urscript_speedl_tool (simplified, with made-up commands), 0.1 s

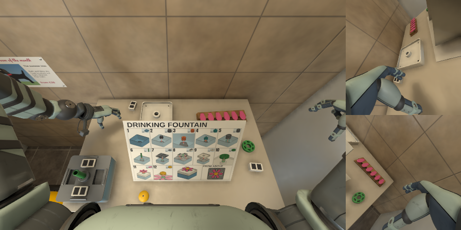R 447 385 220, 0 100 0, 0 0 100, 81, tips 13 -11 103, 20 89 104, 5 90 105, -8 34 56. L -284 588 342, 0 100 0, -74 0 -67, 72, tips 12 3 105, 20 -81 106, 6 -82 105, -8 -34 55. Base. Head 0 57. Camera 700, 0 84 54, 100 0 0

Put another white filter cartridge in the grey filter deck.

right: speedl(in_tool([0.000, 0.000, 0.000, 0.00, 0.00, 0.00]), a=5)
right: rq_move(0)
right: set_thumb([0.000, 0.000, 0.000])
right: set_index([0.000, 0.000, 0.000])
right: set_middle([0.000, 0.000, 0.000])
right: set_ring([0.000, 0.000, 0.000])
left: speedl(in_tool([-0.078, -0.171, 0.051, 0.02, -0.04, -0.72]), a=5)
left: rq_move(26)
left: set_thumb([0.000, 0.000, 0.000])
left: set_index([0.000, 0.000, 0.000])
left: set_middle([0.000, 0.000, 0.000])
left: set_ring([0.000, 0.000, 0.000])
set_base([0.000, 0.000, 0.00])
set_head([0.00, 0.00])
